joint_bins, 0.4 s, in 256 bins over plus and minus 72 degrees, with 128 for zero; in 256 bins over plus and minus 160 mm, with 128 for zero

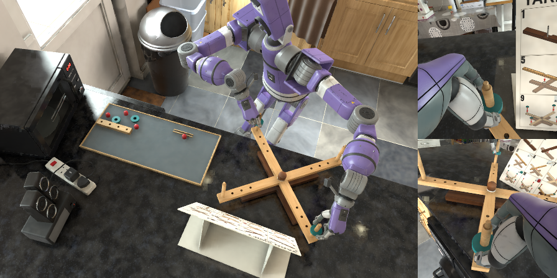R joints 105 15 -79 117 78 -59 52, 310 176 146, -36 22 -91, 51 86 0, 23, tips 16 20 124, 15 71 126, 7 45 63, -10 43 55. L joints 139 87 -114 64 92 -49 35, 492 664 145, 32 -27 -91, -63 -77 0, 23, tips 16 -20 124, 15 -71 125, 7 -45 63, -10 -44 56. Torso joints 461. Base. Camera 1072 738 1345, -37 -43 -82, -77 64 1

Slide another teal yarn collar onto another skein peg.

121 129 120 128 118 134 127 21 128 128 128 128 128 128 128 128 128 128 128 128 118 128 123 128 135 142 127 21 128 128 128 128 128 128 128 128 128 128 128 128 128 128 128 128
